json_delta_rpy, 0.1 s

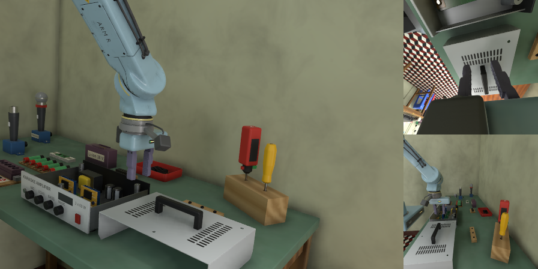R 428 -187 138, -1 0 -100, 100 0 -1, 34. Base. Camera -45 -663 352, 82 55 -18, 57 -82 10

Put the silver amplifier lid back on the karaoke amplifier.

{"arm": {"position": {"x": 1.3, "y": -23.5, "z": -0.7}}}
